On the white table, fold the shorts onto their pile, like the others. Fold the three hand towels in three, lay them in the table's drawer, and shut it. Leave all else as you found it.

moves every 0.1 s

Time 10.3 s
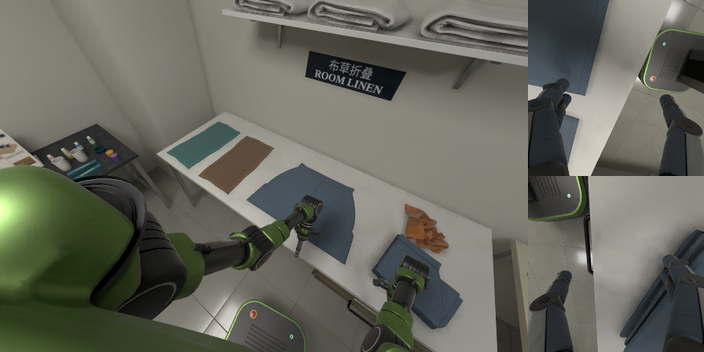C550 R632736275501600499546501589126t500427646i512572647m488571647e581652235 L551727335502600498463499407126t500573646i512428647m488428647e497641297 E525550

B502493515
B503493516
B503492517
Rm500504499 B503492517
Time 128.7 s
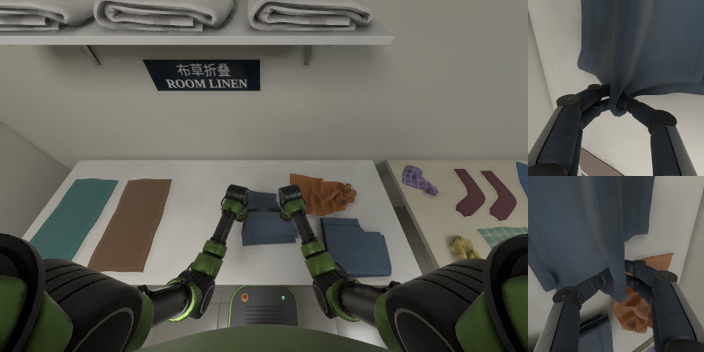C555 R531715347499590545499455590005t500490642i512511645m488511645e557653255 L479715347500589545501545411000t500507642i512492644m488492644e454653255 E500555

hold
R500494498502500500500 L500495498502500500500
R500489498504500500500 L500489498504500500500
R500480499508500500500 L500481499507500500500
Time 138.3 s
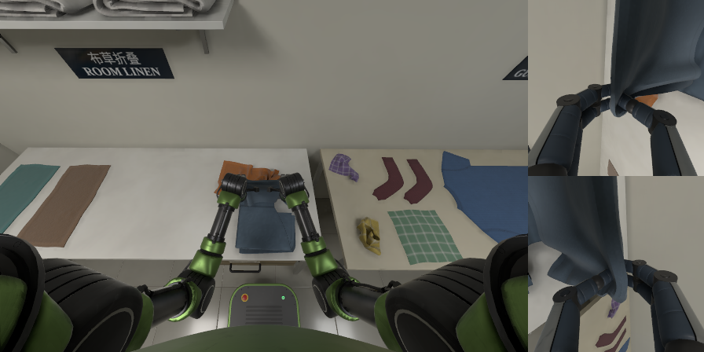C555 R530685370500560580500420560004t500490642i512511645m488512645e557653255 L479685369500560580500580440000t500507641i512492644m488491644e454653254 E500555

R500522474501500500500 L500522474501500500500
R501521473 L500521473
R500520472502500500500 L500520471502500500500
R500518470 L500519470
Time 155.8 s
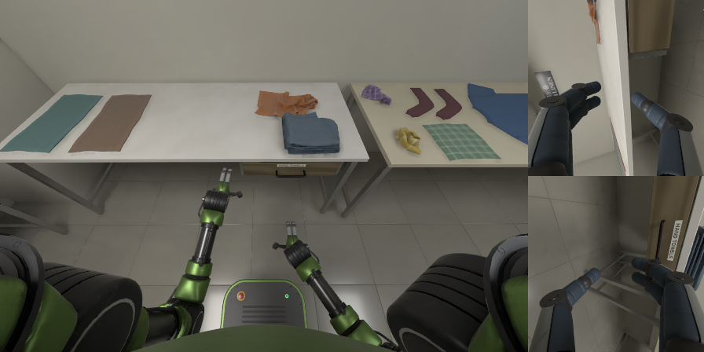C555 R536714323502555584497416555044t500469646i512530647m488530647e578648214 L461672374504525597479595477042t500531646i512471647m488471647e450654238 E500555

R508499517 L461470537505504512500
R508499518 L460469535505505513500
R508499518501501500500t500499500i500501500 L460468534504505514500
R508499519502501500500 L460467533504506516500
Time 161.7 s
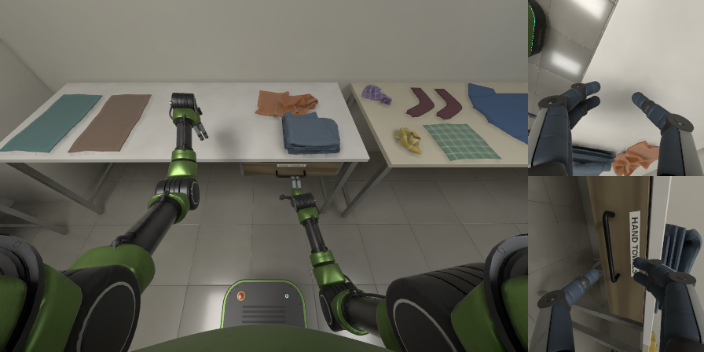C555 R544701378498536593500407536047t500468646i512532647m488532647e560654248 L429652421509599511456494589044t500531646i512470647m488470647e442618315 E500555

R501514519505500500500t500507498i500495499m500494499
R501516523506500500500t500502500i500497500m500497500
R500516526507500500500t500504499i500497500m500497500
R500516526507499500500t500509498i500493499m500493499
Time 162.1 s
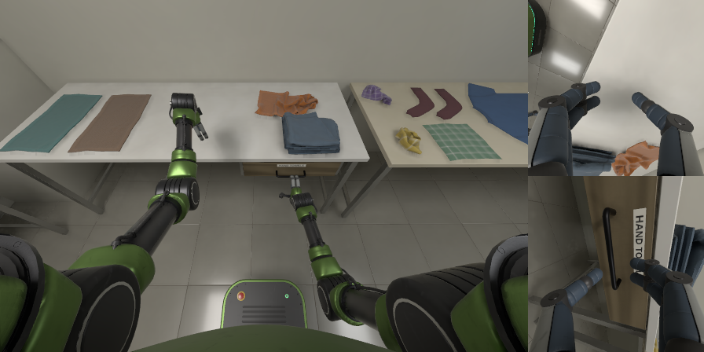C555 R544706385498531595500405531038t500473645i512527646m488527646e559653254 L429652421509599511456494589044t500531646i512470647m488470647e442618315 E500555

R500514528t500499500i500500501m500501500
R500512528504500500500t500496501
R500511529502500500500i500503501
R499510528t500499501i500499500m500501501
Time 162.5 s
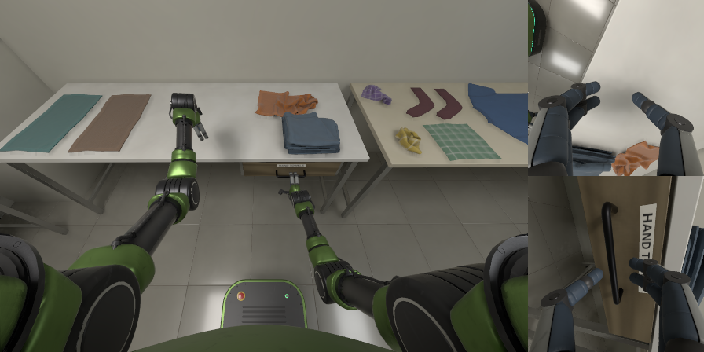C555 R544710394498526597499403526038t500472645i512527647m488527646e558652263 L429652421509599511456494589044t500531646i512470647m488470647e442618315 E500555

R499507523t500505500i500495499m500496500
R500504515t500502500i500498499m500498500
Rt500506499i500495499m500495499
Rt500499500i500501500m500500501
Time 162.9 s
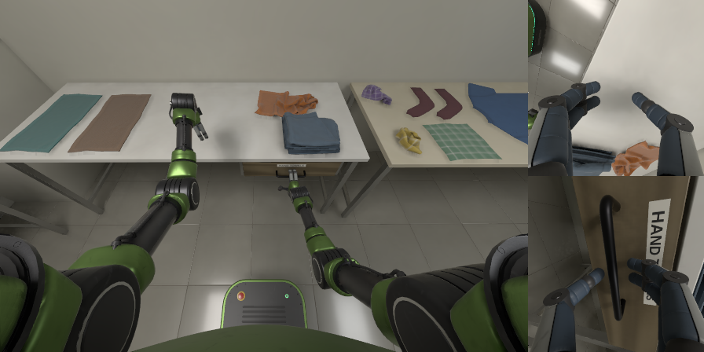C555 R544712400498525597499403525031t500476645i512523646m488524646e557650271 L429652420509599511456494589044t500531646i512470647m488470647e442618315 E500555

R500499500
Rt500500501i500500501m500499501
Rt500504499i500497500m500496499
Rt500502500i500498500m500498499
hold
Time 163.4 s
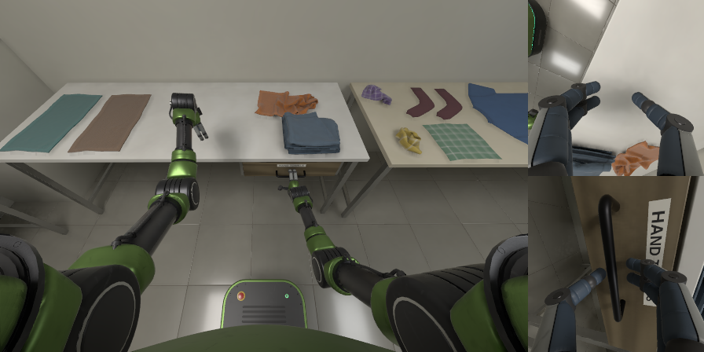C555 R544712401498526597499403526028t500477645i512522646m488522646e557649271 L429652420509599511456494589044t500531646i512470647m488470647e442618315 E500555

Rt500502501i500497500m500497500
Rt500505499i500495499m500496499
Rt500502500i500498500m500498500
Rt500507498i500495499m500495499
Rt500502501i500498501m500498501
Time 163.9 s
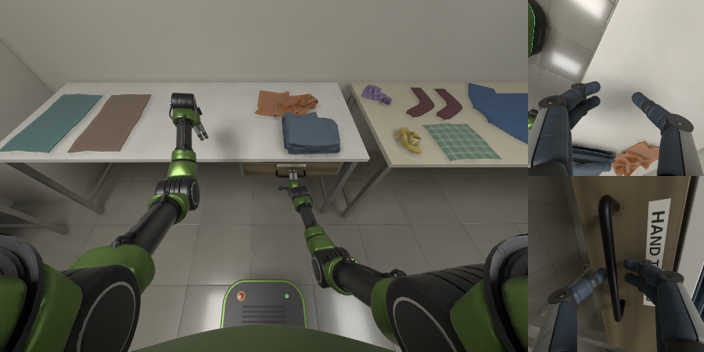C555 R544712401498526597499403526020t500481645i512518646m488519646e557649271 L429652420509599511456494589044t500531646i512470647m488470647e442618315 E500555

Rt500504499i500497499m500498499
Rt500511496i500490497m500491497
Rt500499501i500500501m500499501
Rt500498502i500500502m500500502
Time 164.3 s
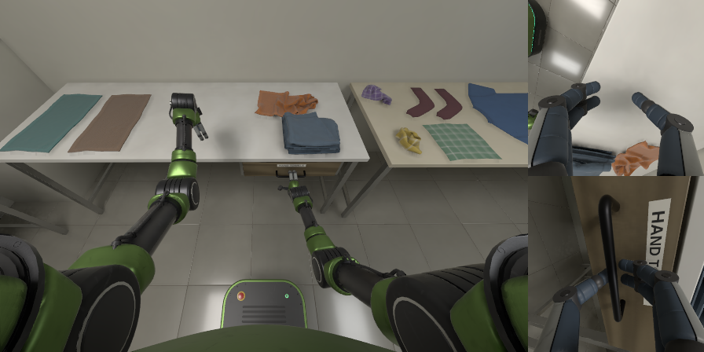C555 R544712401498526597499403526007t500489643i512512645m488513645e557649271 L429652420509599511456494589044t500531646i512470647m488470647e442618315 E500555

Rt500498501i500502501m500502501
Rt500508497i500494498m500495498
Rt500502500i500497500m500497500
Rt500505498i500495498m500495498
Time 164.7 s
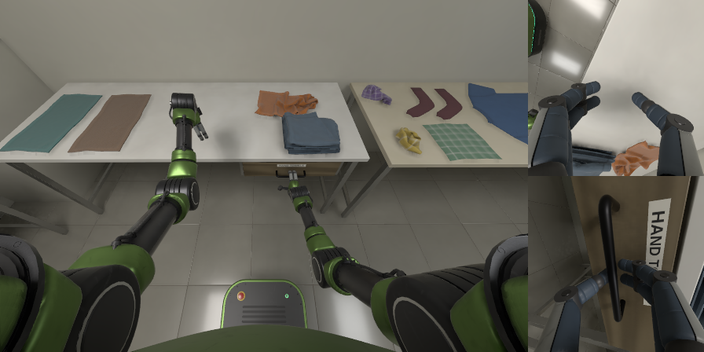C555 R544712401498526597499403526005t500490644i512511646m488512645e557649271 L429652420509599511456494589044t500531646i512470647m488470647e442618315 E500555

Rt500513493i500489495m500489495
Rt500522488i500482491m500482492
Rt500517491i500487494m500487495
Rt500513493i500493497m500494498
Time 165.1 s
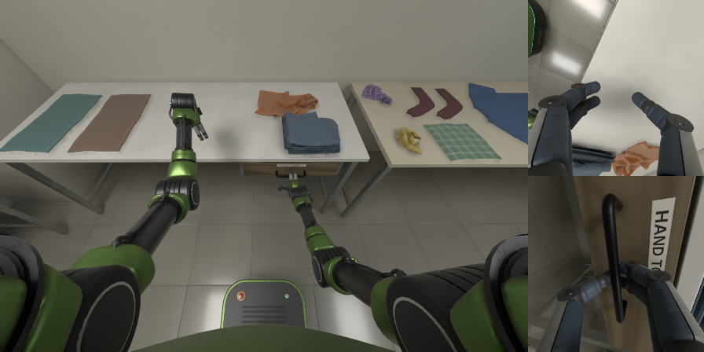C555 R544713400498526597499403526000t500495641i512502642m488502642e557649271 L429652420509599511456494589044t500531646i512470647m488470647e442618314 E500555

Rt500508497i500497500m500498500
Rt500502500i500501502m500503502
Rt500509496i500496499m500497499
Rt500519489i500488494m500489495
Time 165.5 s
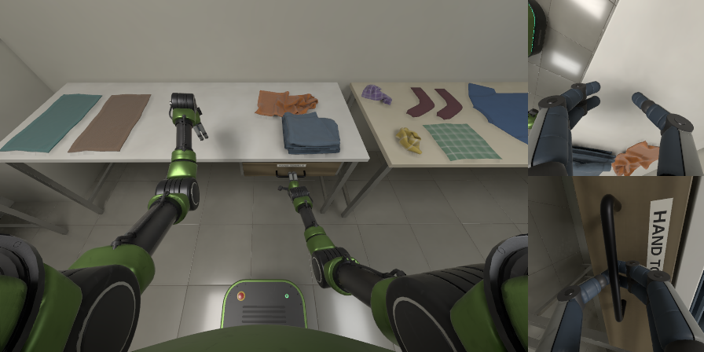C555 R544713400498526597499403526000t500493643i512502643m488503643e557649271 L429652420509599511456494589044t500531646i512470647m488470647e442618314 E500555

Rt500522486i500486492m500487493
Rt500523486i500486492m500487493
hold
hold
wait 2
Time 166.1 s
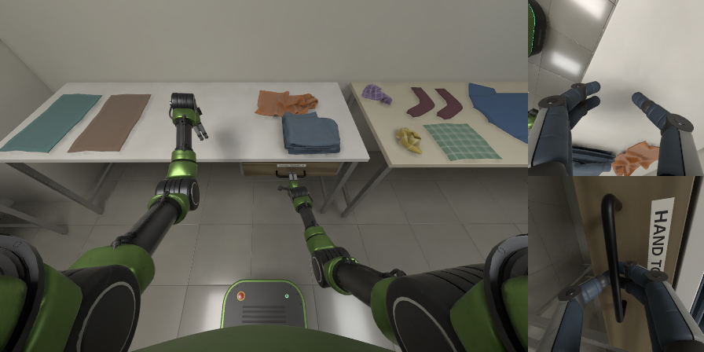C555 R544713400498526597499403525000t500495642i512500642m488500642e557649271 L429652420509599511456494589044t500531646i512470647m488470647e442618314 E500555

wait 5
R500496497
R500496495
R500496493
R500497490i500487493
R500497488
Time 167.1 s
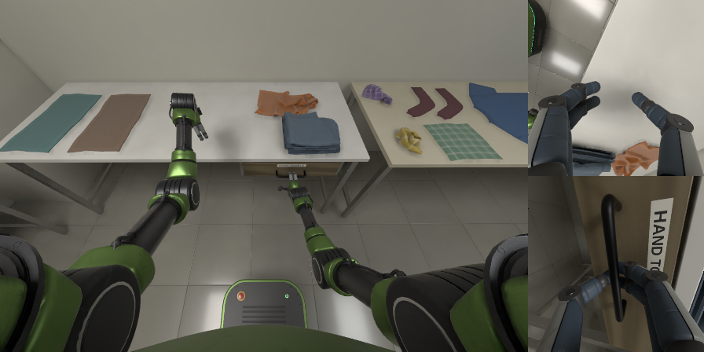C555 R544713399498525597499403525000t500495642i512500643m488500642e557650269 L429653420509599511456494589044t500531646i512470647m488470647e442618313 E500555

R500497486m500488493
R500497485t500523486i500486492m500487493
R500497485
R500497486
